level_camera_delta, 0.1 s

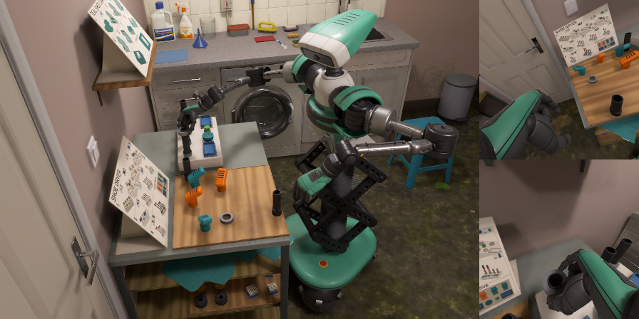R -303 924 1541, -34 83 -44, -78 1 63, 32, tips 15 14 124, 15 79 126, 6 43 69, -10 41 61, -22 40 55. L 169 887 1006, -6 98 20, 96 0 29, 29, tips 15 -16 125, 15 -77 126, 7 -44 74, -10 -41 66, -21 -39 59. Base. Camera 1118, -3 58 81, 100 6 0

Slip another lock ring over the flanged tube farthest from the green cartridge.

R500515500500500500485t501503500i501496500m500500500r500500501l500500500 L500500500500500500501t500500500m500500500r500500500l500500499 B500500500
